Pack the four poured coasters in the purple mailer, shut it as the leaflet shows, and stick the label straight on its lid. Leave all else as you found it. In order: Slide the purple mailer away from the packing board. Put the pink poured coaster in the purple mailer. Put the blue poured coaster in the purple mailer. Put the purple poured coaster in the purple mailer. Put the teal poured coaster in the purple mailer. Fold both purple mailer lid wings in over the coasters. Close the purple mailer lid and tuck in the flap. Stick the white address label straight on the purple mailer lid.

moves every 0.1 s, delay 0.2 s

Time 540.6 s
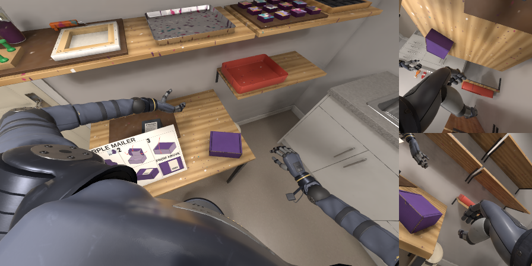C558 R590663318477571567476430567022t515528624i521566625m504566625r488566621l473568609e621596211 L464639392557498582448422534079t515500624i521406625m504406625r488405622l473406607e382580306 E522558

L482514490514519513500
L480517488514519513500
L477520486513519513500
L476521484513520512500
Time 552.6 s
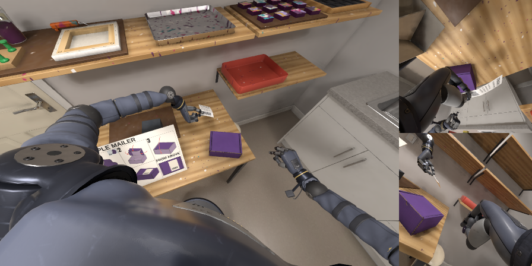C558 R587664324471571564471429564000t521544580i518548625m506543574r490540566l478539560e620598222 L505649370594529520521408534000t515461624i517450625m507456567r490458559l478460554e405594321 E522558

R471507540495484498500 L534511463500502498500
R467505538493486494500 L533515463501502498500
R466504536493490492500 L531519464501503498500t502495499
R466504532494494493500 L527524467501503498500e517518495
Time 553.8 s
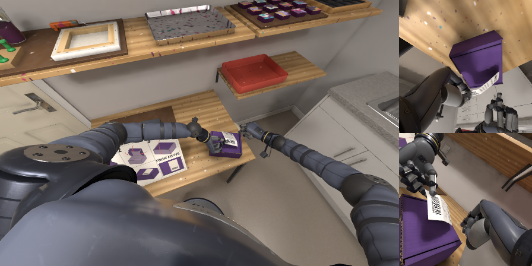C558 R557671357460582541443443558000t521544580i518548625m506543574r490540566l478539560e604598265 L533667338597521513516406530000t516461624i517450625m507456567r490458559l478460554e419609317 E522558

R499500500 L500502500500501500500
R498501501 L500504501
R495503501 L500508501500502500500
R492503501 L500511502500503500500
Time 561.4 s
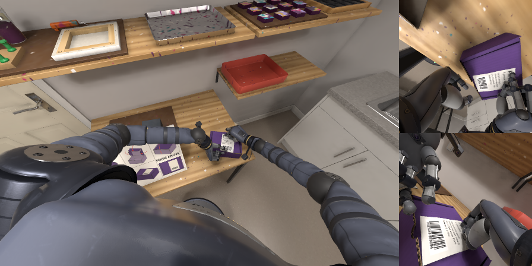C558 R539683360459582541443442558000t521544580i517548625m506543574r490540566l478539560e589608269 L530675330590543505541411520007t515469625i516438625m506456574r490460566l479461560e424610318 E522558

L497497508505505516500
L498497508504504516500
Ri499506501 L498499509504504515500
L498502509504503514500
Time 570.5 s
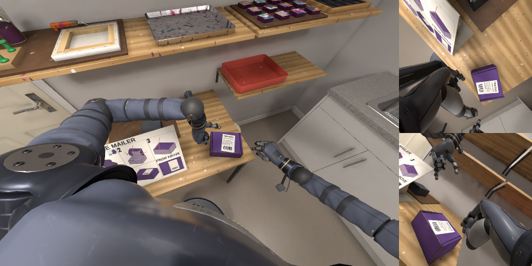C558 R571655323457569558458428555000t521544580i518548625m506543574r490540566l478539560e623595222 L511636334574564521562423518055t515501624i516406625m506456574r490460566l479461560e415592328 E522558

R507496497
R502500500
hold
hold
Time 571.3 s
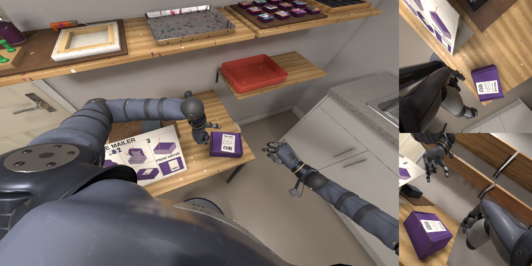C558 R575653321456567560460426554000t521544580i518547624m506543574r490540566l478539560e624593220 L511636334574564521562423518055t515501624i516406625m506456574r490460566l479461560e415592328 E522558

hold
hold
hold
hold
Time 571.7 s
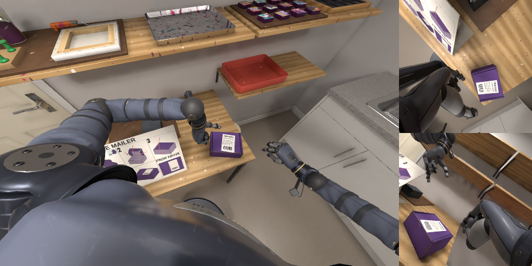C558 R575653321456567560460426554000t521544580i518547624m506543574r490540566l478539560e624593220 L511636334574564521562423518055t515501624i516406625m506456574r490460566l479461560e415592328 E522558

hold
hold
hold
hold
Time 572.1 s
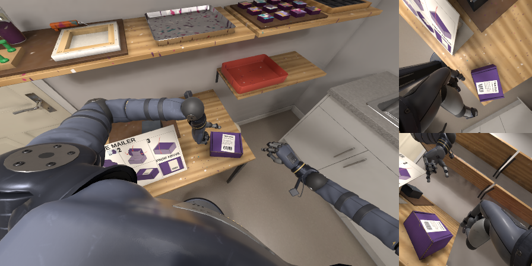C558 R575653321456567560460426554000t521544580i518547624m506543574r490540566l478539560e624593220 L511636334574564521562423518055t515501624i516406625m506456574r490460566l479461560e415592328 E522558

done
